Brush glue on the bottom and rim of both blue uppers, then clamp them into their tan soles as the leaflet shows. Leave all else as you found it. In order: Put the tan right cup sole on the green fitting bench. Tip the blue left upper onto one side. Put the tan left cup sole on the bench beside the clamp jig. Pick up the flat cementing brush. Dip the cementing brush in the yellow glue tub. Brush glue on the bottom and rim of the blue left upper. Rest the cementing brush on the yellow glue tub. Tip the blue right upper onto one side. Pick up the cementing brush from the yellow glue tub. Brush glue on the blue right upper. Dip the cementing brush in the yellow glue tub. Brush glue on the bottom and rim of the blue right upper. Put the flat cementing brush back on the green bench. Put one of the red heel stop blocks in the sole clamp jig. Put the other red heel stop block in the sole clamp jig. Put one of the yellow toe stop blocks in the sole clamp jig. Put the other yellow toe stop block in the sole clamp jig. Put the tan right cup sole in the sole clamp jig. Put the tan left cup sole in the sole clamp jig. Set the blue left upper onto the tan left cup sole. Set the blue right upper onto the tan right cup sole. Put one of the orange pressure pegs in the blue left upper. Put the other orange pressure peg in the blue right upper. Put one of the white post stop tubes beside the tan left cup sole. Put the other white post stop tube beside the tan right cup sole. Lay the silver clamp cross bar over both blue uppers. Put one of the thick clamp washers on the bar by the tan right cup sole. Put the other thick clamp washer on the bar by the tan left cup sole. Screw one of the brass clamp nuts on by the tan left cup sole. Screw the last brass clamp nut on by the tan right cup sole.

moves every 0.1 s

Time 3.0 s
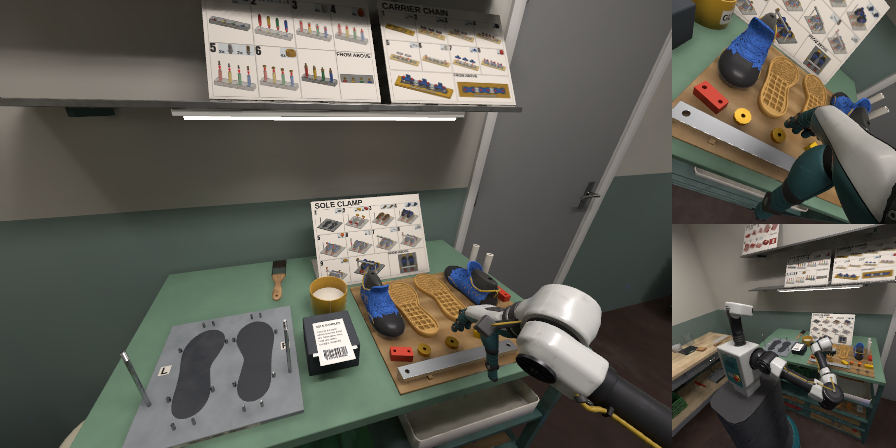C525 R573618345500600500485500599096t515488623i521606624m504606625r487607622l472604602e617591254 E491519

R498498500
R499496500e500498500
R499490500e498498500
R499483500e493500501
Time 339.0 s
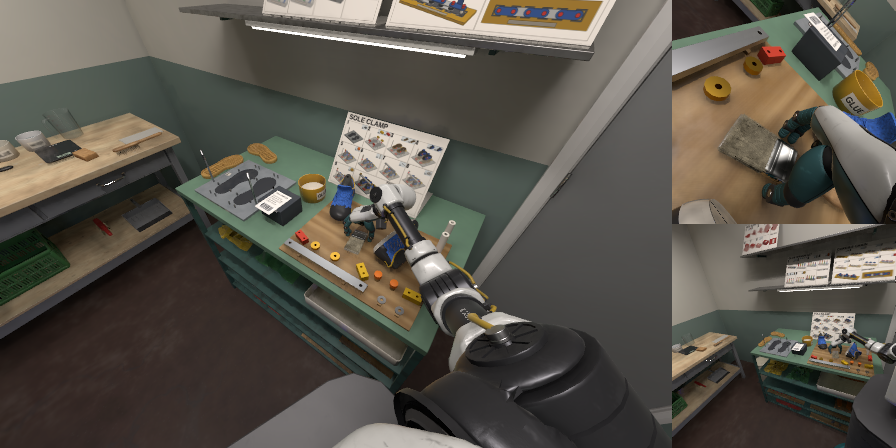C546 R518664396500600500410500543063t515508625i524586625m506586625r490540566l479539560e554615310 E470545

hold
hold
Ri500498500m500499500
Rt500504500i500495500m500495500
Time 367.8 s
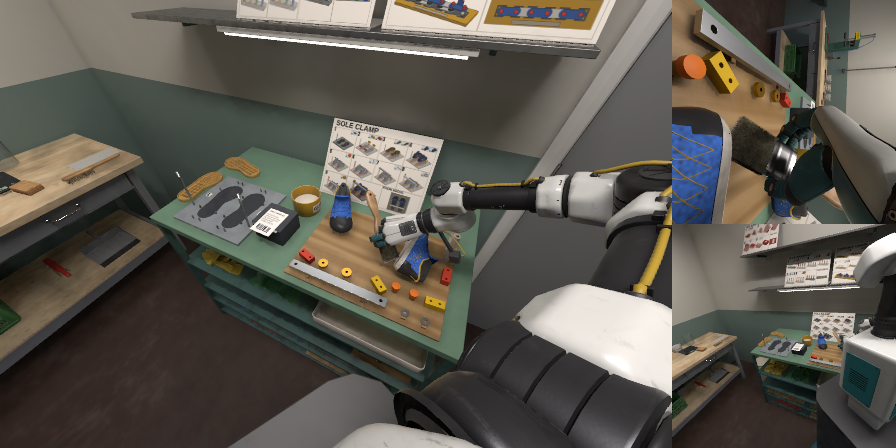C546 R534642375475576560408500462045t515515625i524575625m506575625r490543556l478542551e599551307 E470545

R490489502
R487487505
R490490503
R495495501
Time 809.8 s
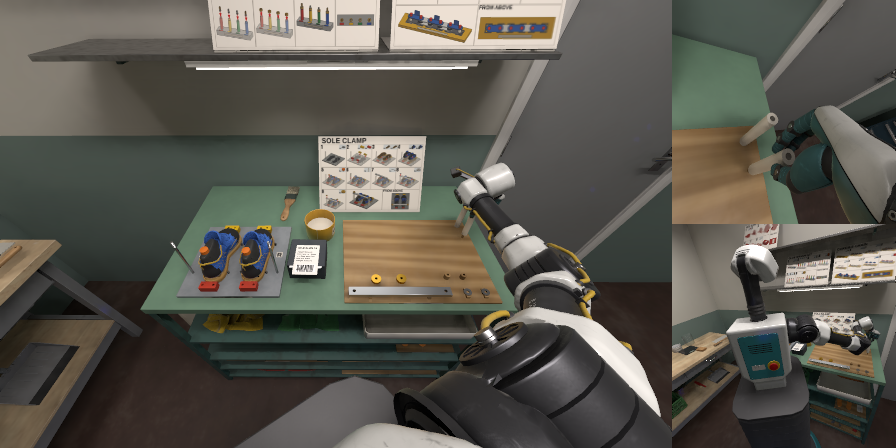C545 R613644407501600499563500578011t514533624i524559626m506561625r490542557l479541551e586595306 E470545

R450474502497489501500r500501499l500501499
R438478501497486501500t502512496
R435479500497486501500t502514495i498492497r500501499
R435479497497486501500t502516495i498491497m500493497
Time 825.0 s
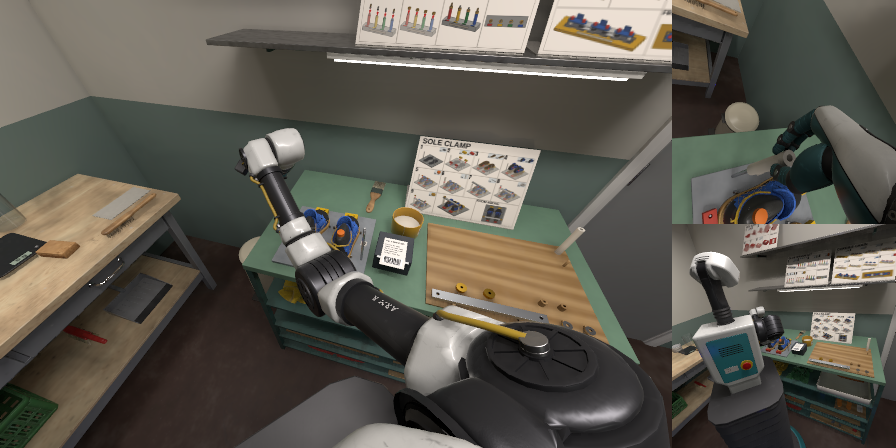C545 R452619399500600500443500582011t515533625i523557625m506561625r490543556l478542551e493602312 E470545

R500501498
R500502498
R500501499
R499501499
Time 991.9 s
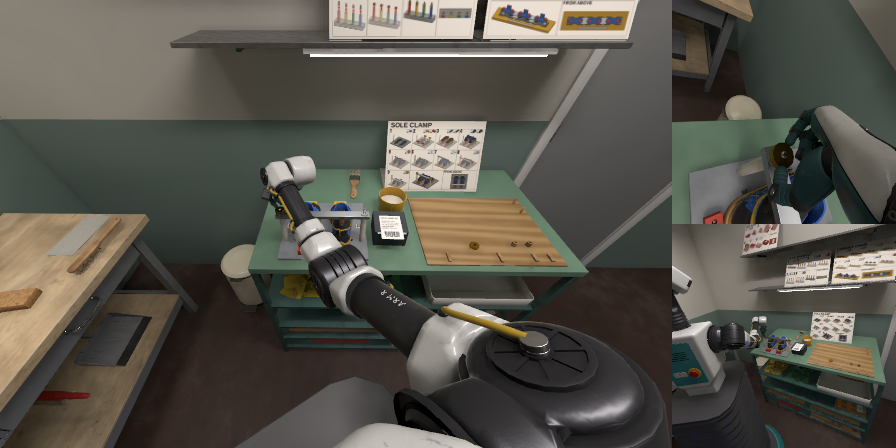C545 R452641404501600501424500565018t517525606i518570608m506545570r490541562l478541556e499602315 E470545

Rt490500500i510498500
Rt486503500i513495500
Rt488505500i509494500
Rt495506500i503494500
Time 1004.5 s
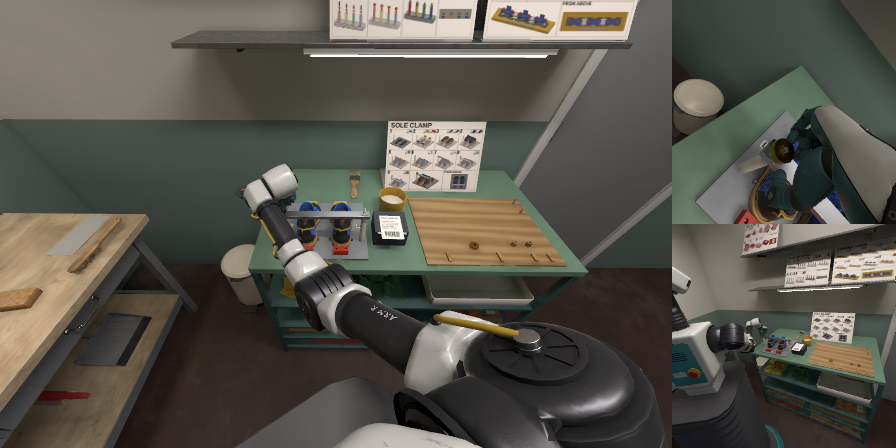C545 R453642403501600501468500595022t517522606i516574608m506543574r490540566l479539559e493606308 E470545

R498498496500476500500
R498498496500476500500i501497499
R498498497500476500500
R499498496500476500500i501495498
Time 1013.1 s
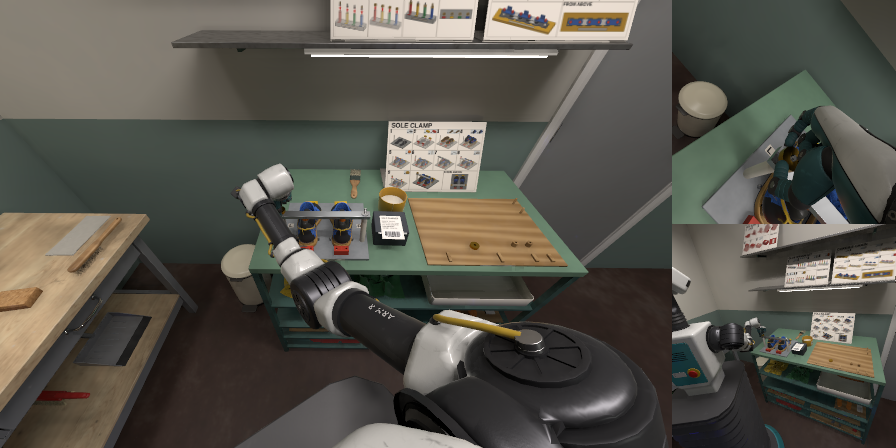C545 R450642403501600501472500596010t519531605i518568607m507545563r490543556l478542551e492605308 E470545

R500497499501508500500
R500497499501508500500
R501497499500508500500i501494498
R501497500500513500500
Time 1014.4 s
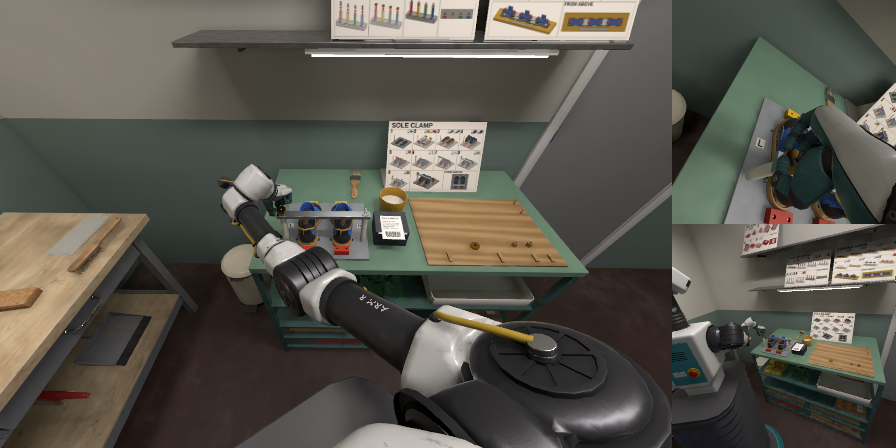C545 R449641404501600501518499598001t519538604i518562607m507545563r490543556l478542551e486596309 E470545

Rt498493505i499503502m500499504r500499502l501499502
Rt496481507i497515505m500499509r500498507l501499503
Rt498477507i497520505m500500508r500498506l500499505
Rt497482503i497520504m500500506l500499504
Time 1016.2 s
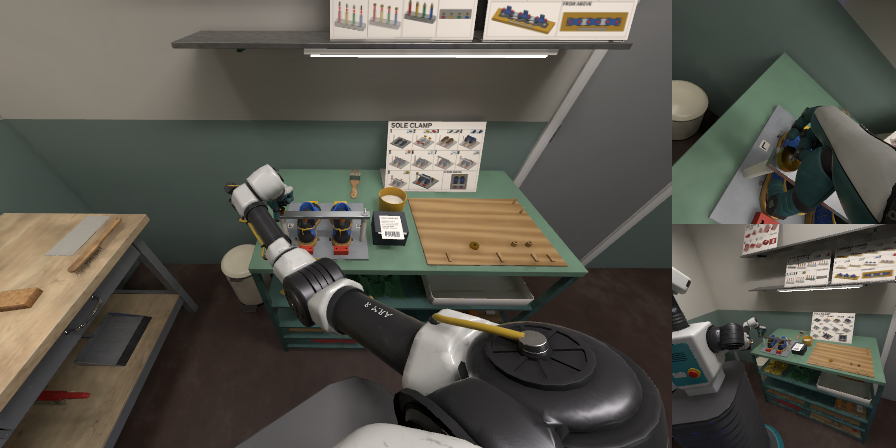C545 R450641403501600501490499600036t515512612i515582613m507544574r490541566l479539559e488602308 E470545

R503498498500479499500
R502498498500478500500
R502499498500477500500
R503498498500477500500
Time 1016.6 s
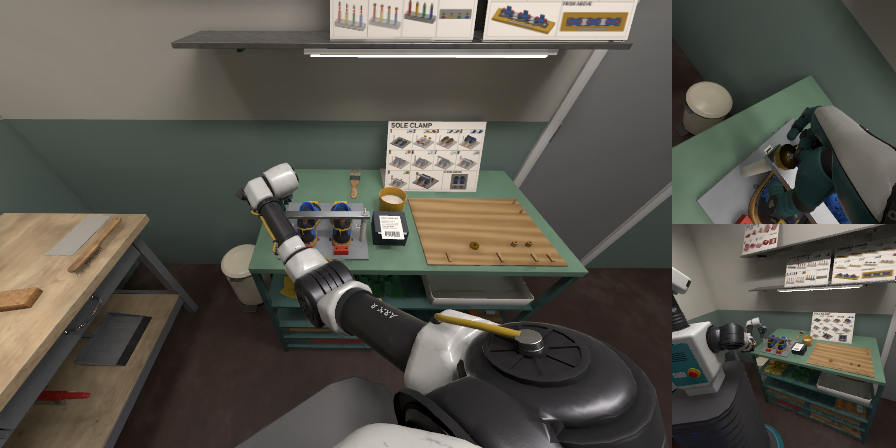C545 R451641403501600501459500591036t515512612i515582613m507544574r490541566l479539559e493605309 E470545

R502497498500477500500
R502498498499477500500
R501498499500477500500
R501498499500478500500
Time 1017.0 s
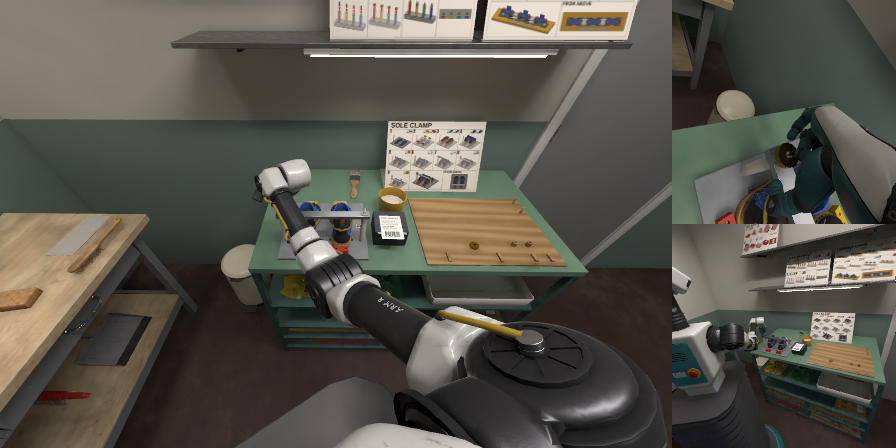C545 R452641403501600501431500573036t515512612i515582613m507544574r490541566l479539559e497605312 E470545

R501498498500484500500
hold
R500498497500498500500
hold
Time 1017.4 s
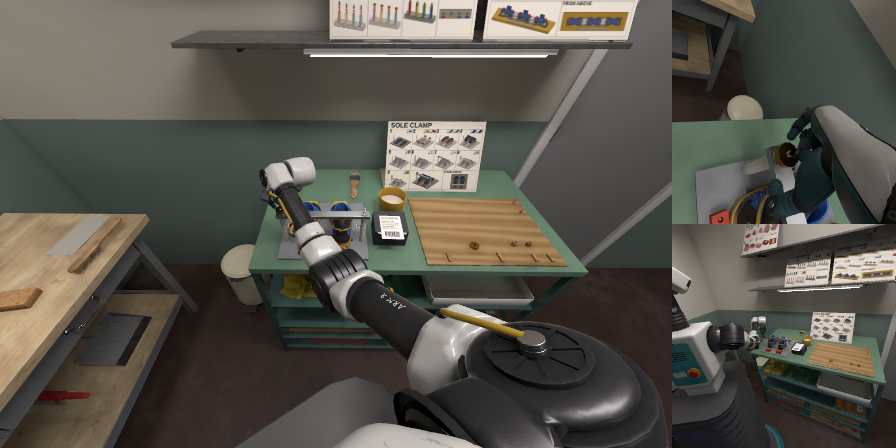C545 R452641402501600501424500565036t515512612i515582613m507544574r490541566l479539559e499604314 E470545

hold
R500498498
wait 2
R500499498t501505495i501495495
hold
R500498498t501504496i501496496
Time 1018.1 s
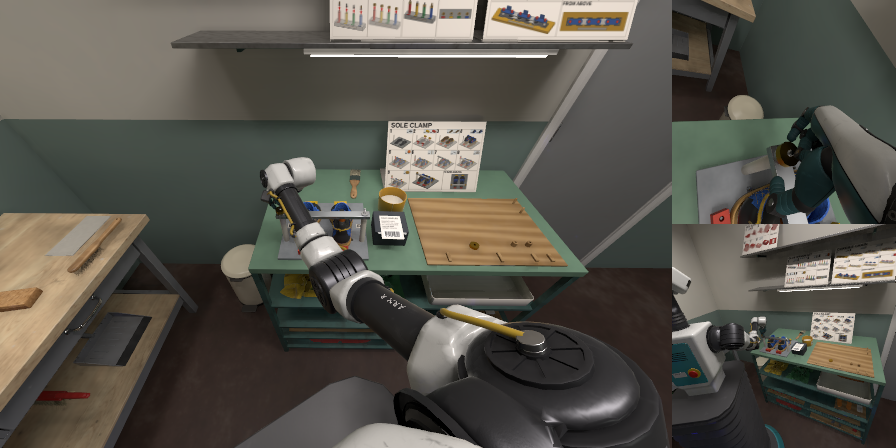C545 R452641402501600501424500565030t516516608i516577609m507544574r490541566l479539559e499604314 E470545

Rt501504499i500497499
Rt501505499i501495499
Ri501495500
Rt500504500i500498500
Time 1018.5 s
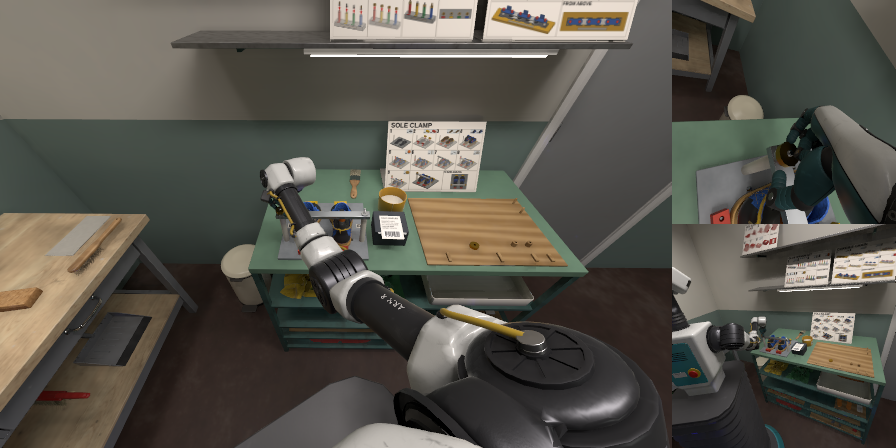C545 R452641402501600501424500565022t517521606i517573608m507544574r490541566l479539559e499604314 E470545

Rt500502500i499501500
Rt500502500
hold
Rt501503500
Ri500499500
hold
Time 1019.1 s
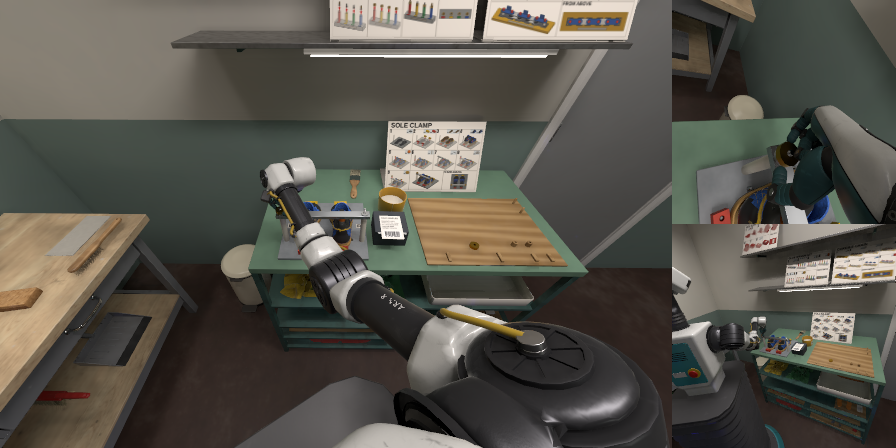C545 R452641402501600501424500565019t517525606i516574608m507544574r490541566l479539559e499604314 E470545

Rt500502500
hold
Rt500499500
Ri501497499m500500499
Rt500501499i501495498m500500497r500500498l500500498
Rt500504498i501492497r500500497l501500497
Ri501493498m500500497
Rt500504499i501493498m500500497r500500497l501501497
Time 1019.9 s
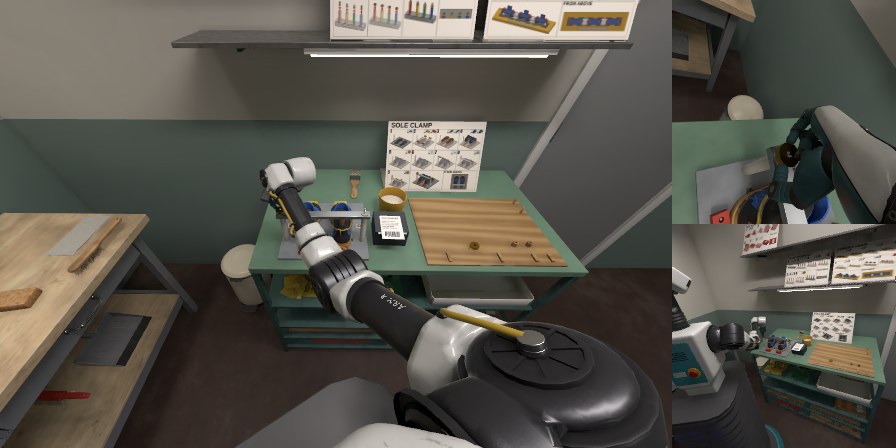C545 R452641402501600501424500565014t517529605i517572607m507544571r490541563l479539557e499604314 E470545

Ri501493498m500500497r500500497
R500498498m500500497l500500498
Rt500502500i501493498m500500497r500500497l500500498
Rt500503499i501492498m500500497l500500498
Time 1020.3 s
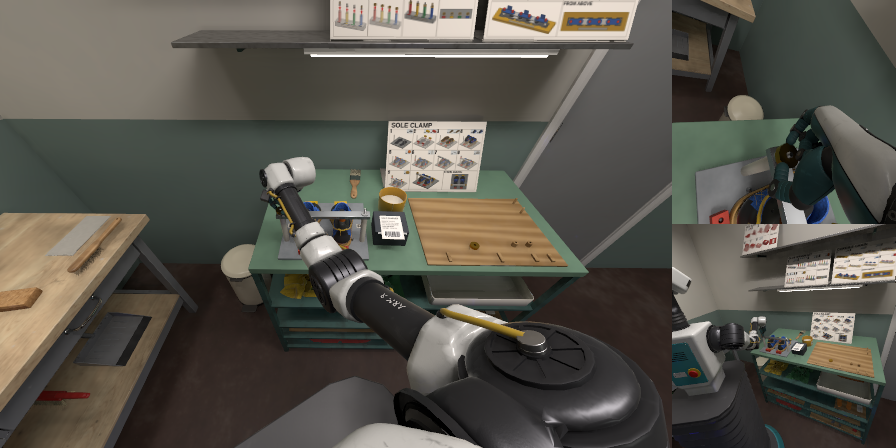C545 R452641402501600501424500565013t517530605i517571607m507544567r490540560l479540554e499604314 E470545

Rm500500497r500501497l500501498
Rm500500497l500501498
R500499498m500501498r500501498
Rm500501498r500501498l500501499
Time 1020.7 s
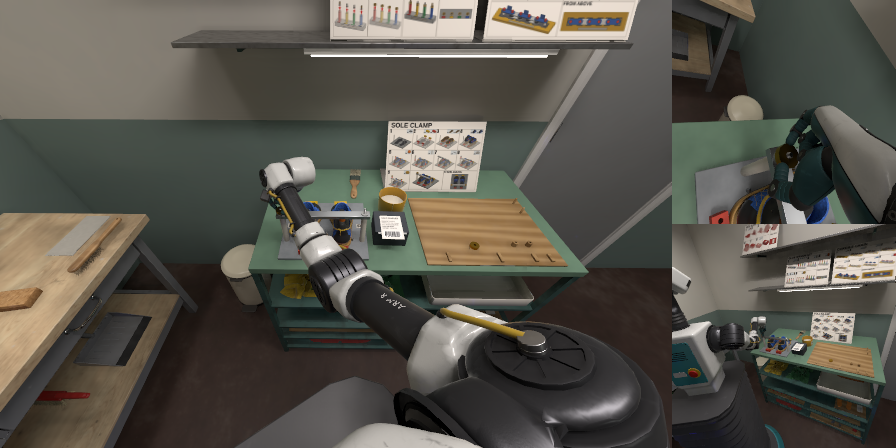C545 R452641403501600501424500565014t517529605i517571608m507545563r490542557l478541551e499603314 E470545

R500498498
Rr500501499
Rr500501499
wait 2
R500499498500503500500
R500499498500511500500
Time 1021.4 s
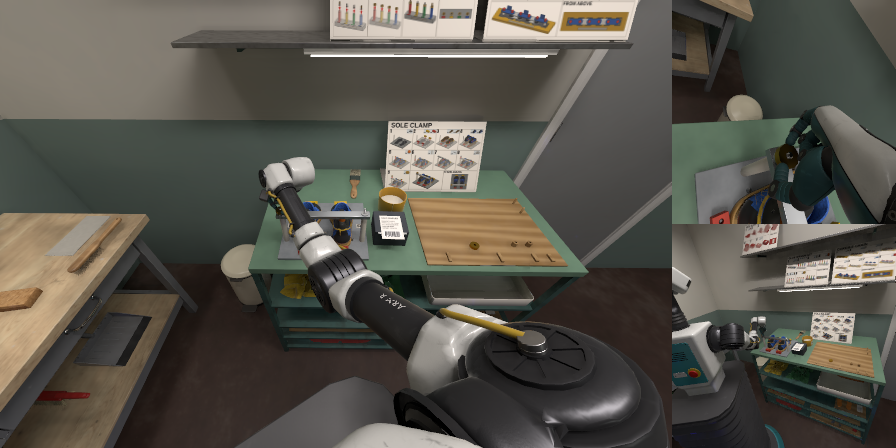C545 R452641403501600501426500567014t517529605i517570608m507545563r490543556l478542551e499603314 E470545

R500499499500519500500
R501499499500524500500
R501498499501523500500
R501498500501517500500t501504499
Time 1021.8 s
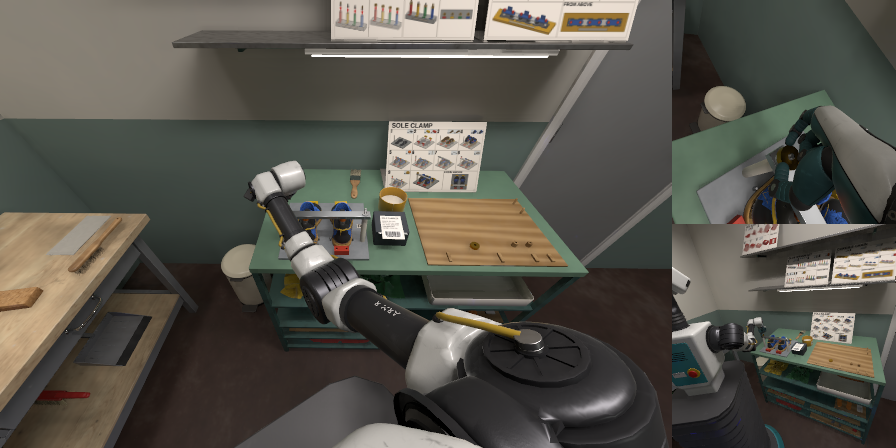C545 R451641403501600501450500586012t517530605i517569608m507545563r490543556l478542551e496606310 E470545

R501498500501512500500
R502497500500509500500
R501498500500509500500
R501498500501509499500
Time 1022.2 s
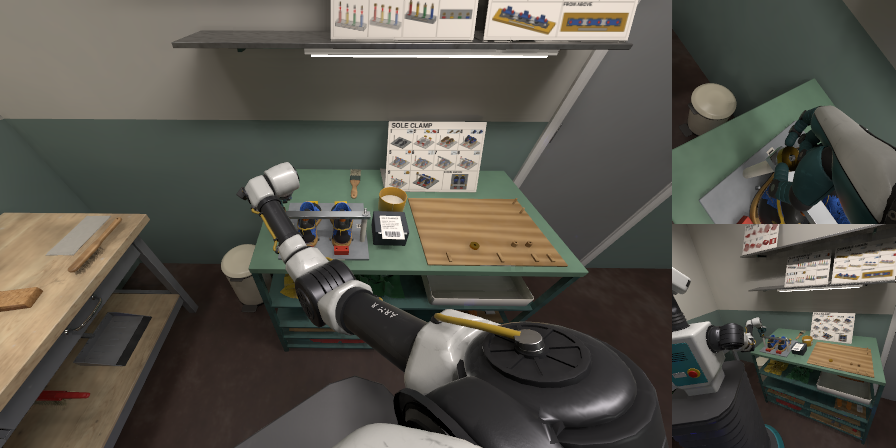C545 R451641403501600500461500592013t517529606i518569607m507545563r490543556l478542551e494605309 E470545

R500498499501509499500
R500497499500508500500
R501497499500508500500
R501497500501509500500
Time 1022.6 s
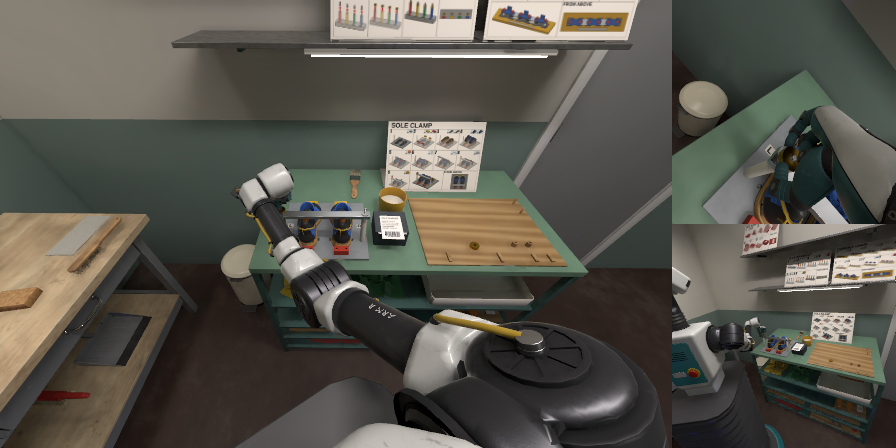C545 R450641403501600500472500596011t518531605i518568607m507545563r490543556l478542551e492604308 E470545

R500497499501509500500
R500497499500508500500t500505498i500494498
R501497499500509500500
R501497500501516500500t500504499i501494498
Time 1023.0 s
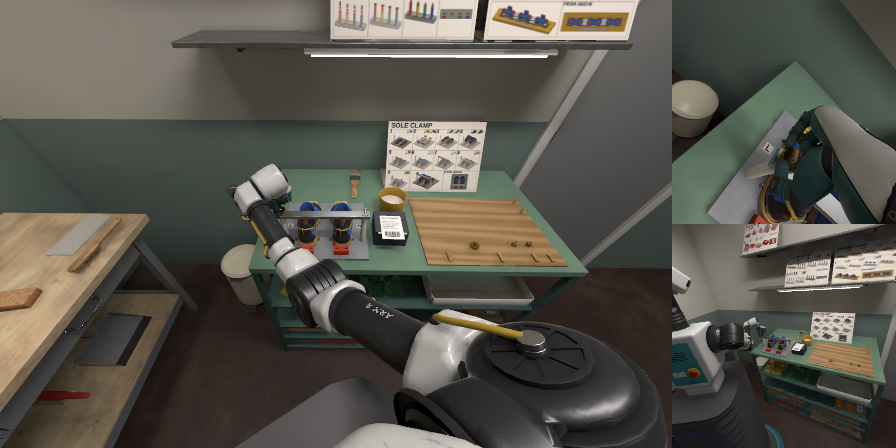C545 R449641403501600500485500599008t518533605i517567607m507545563r490543556l478542551e490603308 E470545

R501498501501523500500
R502498502501526500500
R503497501500522500500t500504498i500494498
R504497500500513500500t500505499
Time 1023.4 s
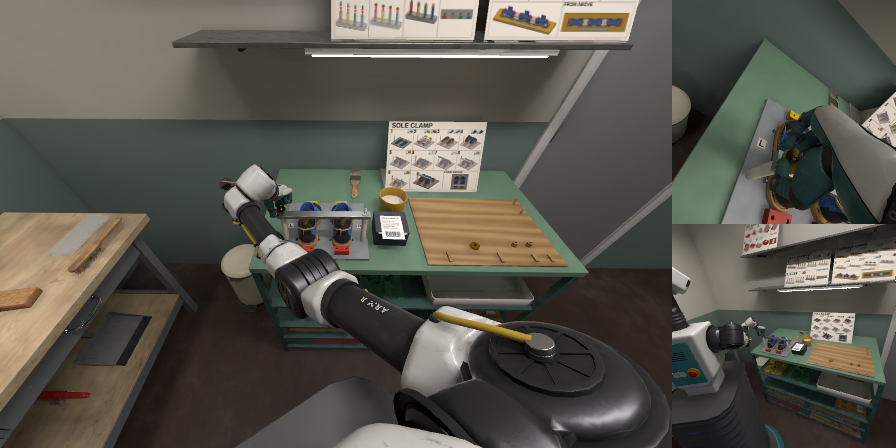C545 R449641404501600500516499599004t518535604i518563607m507545563r490543556l478542551e487597309 E470545

Rt500504499i500495499
Ri501495498
Rt500503500i501495498
R501498498500500500500i501494498
R501498498t498498502i500498499m500500502r500500501l500500501
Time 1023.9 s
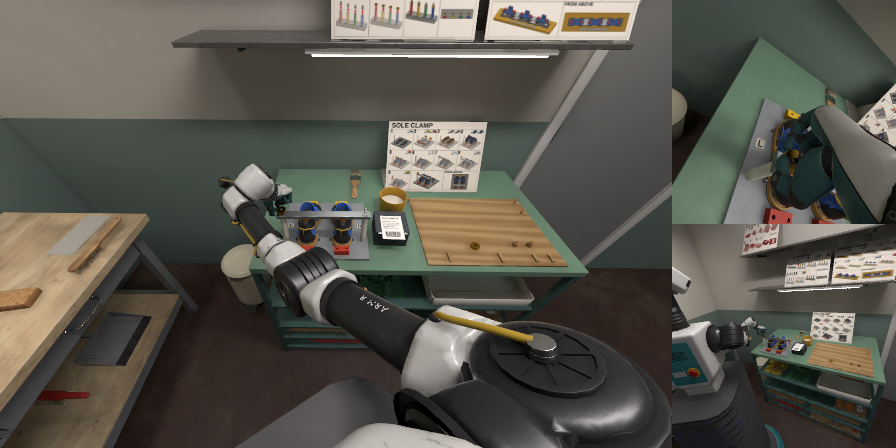C545 R449641404501600501518499598000t519538604i519561607m507545563r490543556l478542551e486596309 E470545

Rt497486507i498510504m500499506r500498506l500500503
Rt498477507i497519505m500499511r500498505l500499505
R502499498t497476507i496521506r500498508l501498507
Rt497487501
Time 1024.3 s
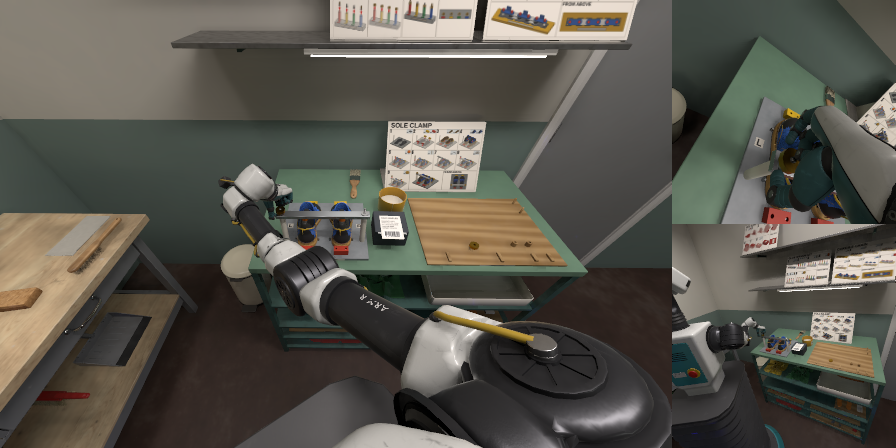C545 R449641404501600501518499598028t517518612i516577612m507544572r490540562l478540556e485596310 E470545

Rt498494500i499505501r500500504l501499503
hold
hold
hold
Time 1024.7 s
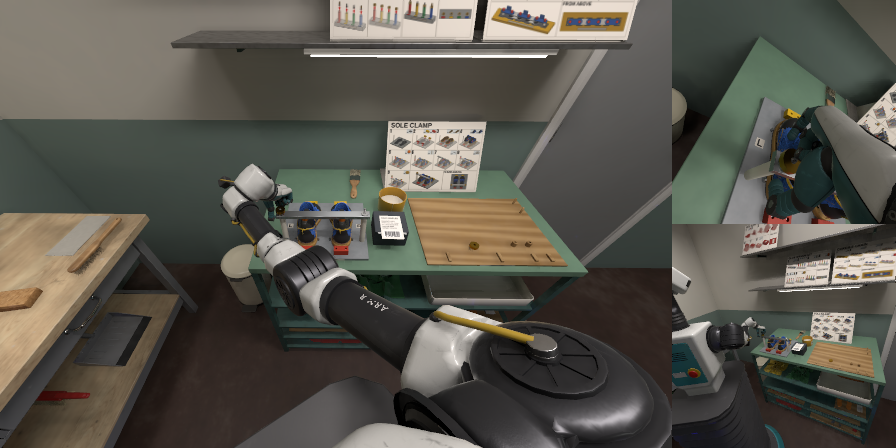C545 R449641404501600501518499598036t515512612i515582613m507544574r490540566l479539559e485596310 E470545

hold
hold
R501498498500497500500
R502498497500489500500
R503498497500482500500
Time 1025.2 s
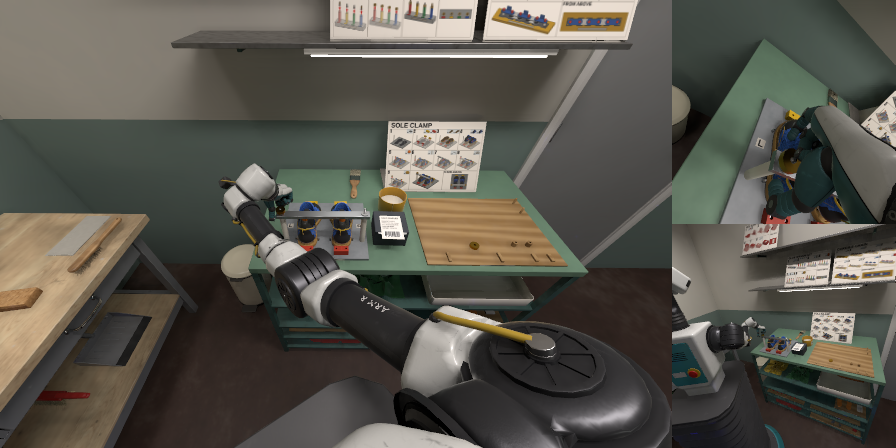C545 R449641404500600500511499599036t515512612i515582613m507544574r490540566l479539559e486598309 E470545

R504499497500479500500
R504498497500479500500
R504498497500479499500
R502498497500478499500
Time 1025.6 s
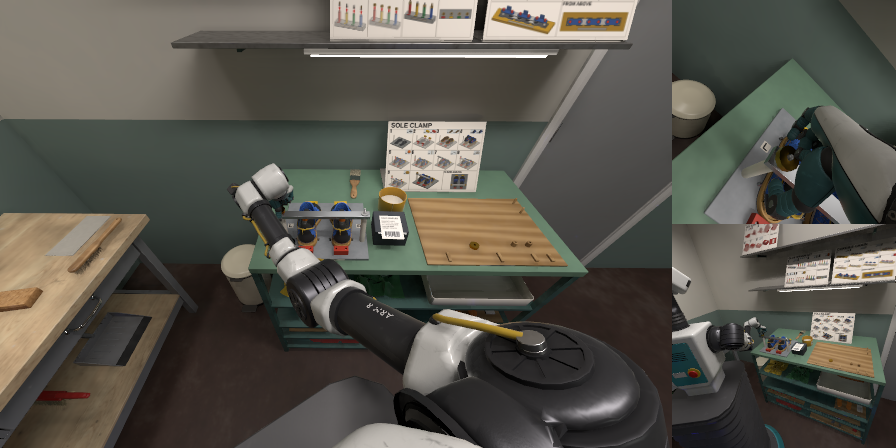C545 R451641403501600501481500598036t515512612i515582613m507544574r490540566l479539559e490604308 E470545

R502499498500477500500
R503498498500477500500
R503497498500477500500
R502498498500477500500
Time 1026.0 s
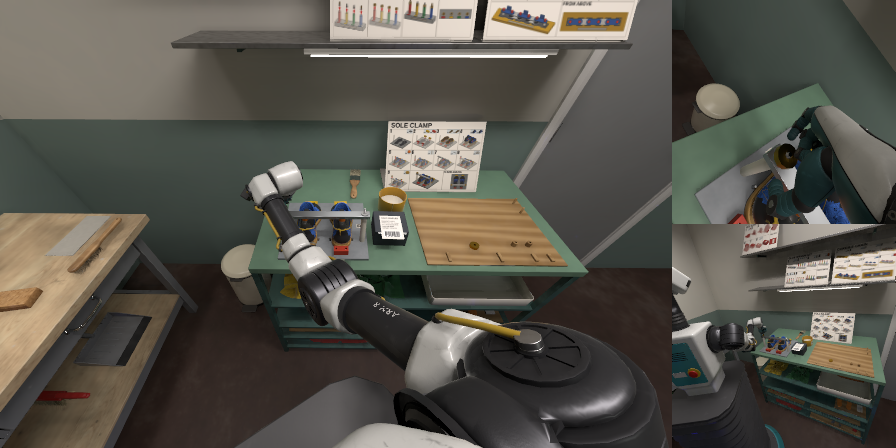C545 R452641403501600501450500587036t515512612i515582613m507544574r490540566l479539559e495606310 E470545

R500498499500477500500
R500498499499477499500
R500497498499481500500
R501498498500490500500
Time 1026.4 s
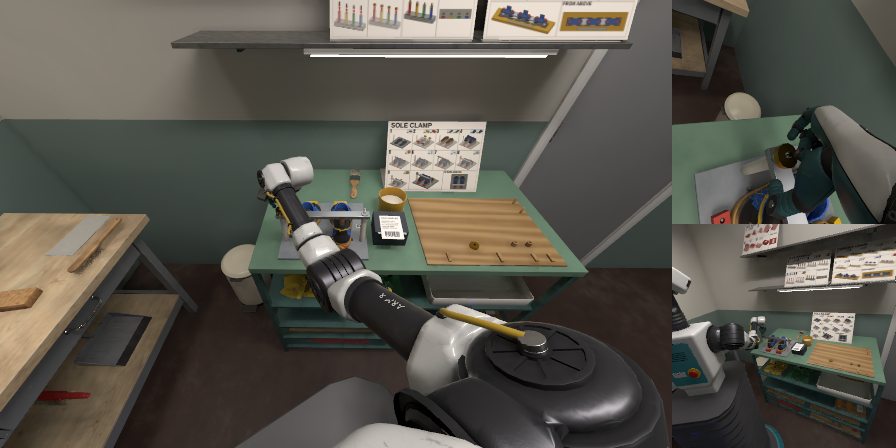C545 R452641403502600500425501567036t515512612i515582613m507544574r490540566l479539559e498603315 E470545

hold
R501498497
hold
hold
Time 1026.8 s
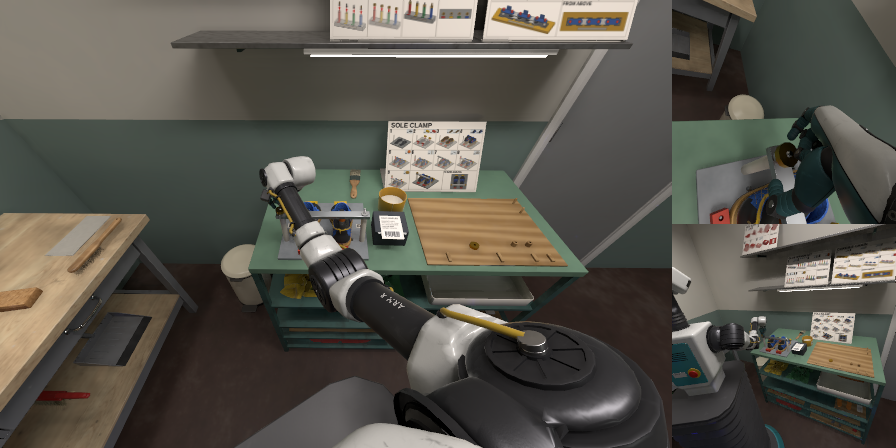C545 R452641402502600501424501565036t515512612i515582613m507544574r490540566l479539559e499603315 E470545

R500498498
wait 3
Rt501505495i501495495
hold
Ri501496496
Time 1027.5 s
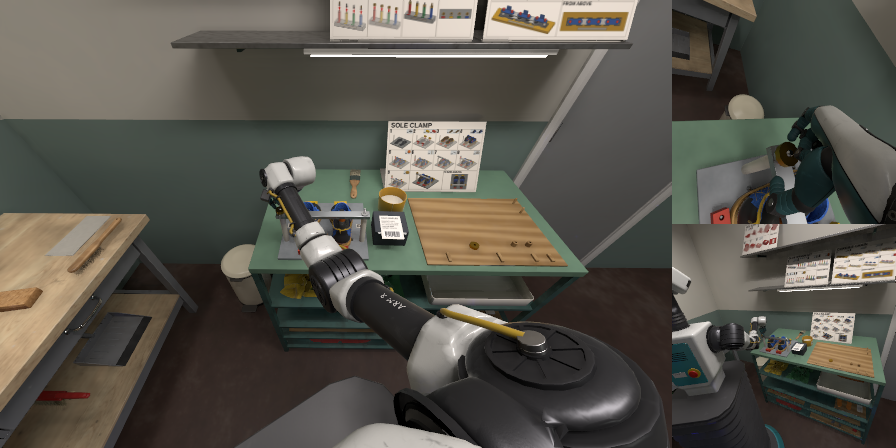C545 R452641402502600501424501565030t516516608i516578609m507544574r490540566l479539559e499604314 E470545

Rt501504498i501497498
Rt501505499i501495499
Ri501495500
Rt500504500i500495500
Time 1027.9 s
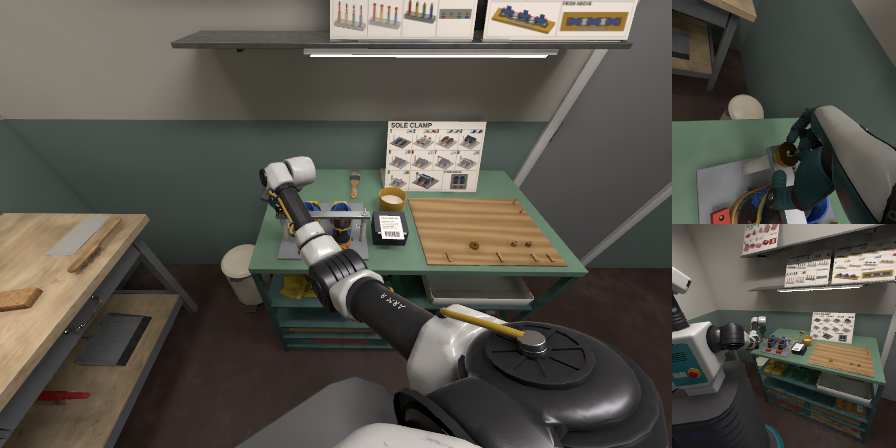C545 R452641402502600501424501565023t517521606i517573608m507544574r490540566l479539559e499604314 E470545

Rt500502500i499501500
Rt500502500
Ri500502500
Rt501503500
hold
Rt501503500
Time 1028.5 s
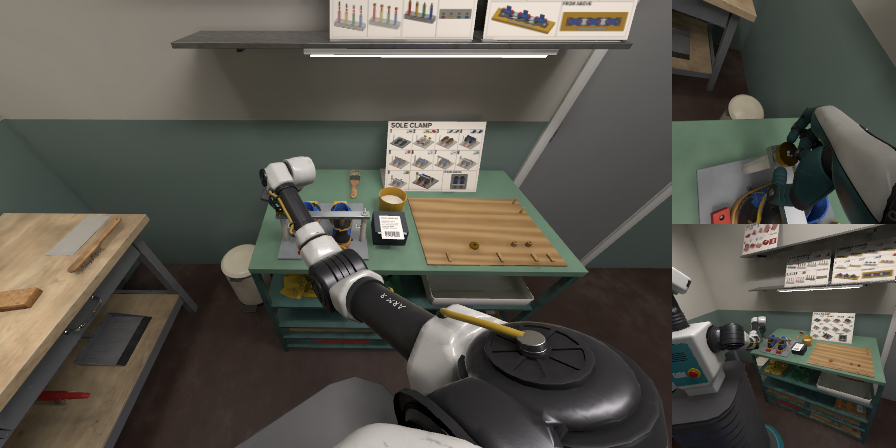C545 R452641402502600501424501565019t517525606i516575608m507544574r490540566l479539559e499604314 E470545

R499498499t500502500
hold
Rt500499500
Ri500497499
Rt500499500i500496500
Rt500502500i500495500
Ri500501500
